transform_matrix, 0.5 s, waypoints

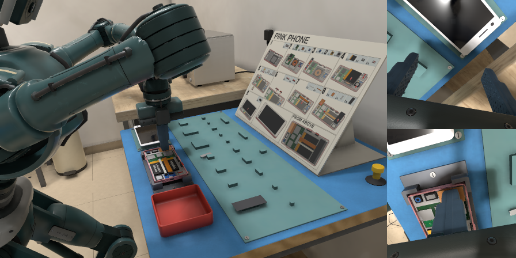R 340 -39 30, 0 0 -100, 100 -2 0, 0. L 371 163 75, 1 0 -100, -50 87 -1, 85. Base. Camera 222 -734 376, 26 88 -40, 95 -31 -9
right matrix: 0.019 1.000 0.001 0.340 1.000 -0.019 0.000 -0.039 0.000 0.001 -1.000 0.030; gripper: 0.000
left matrix: -0.868 -0.496 0.011 0.371 -0.496 0.868 -0.004 0.163 -0.007 -0.009 -1.000 0.075; gripper: 0.085
base: 0.000 0.000 0.000

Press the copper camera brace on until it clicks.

right matrix: 0.018 1.000 -0.005 0.340 1.000 -0.018 -0.002 -0.040 -0.002 -0.005 -1.000 0.028
left matrix: -0.868 -0.496 0.009 0.372 -0.496 0.868 -0.004 0.163 -0.006 -0.008 -1.000 0.075
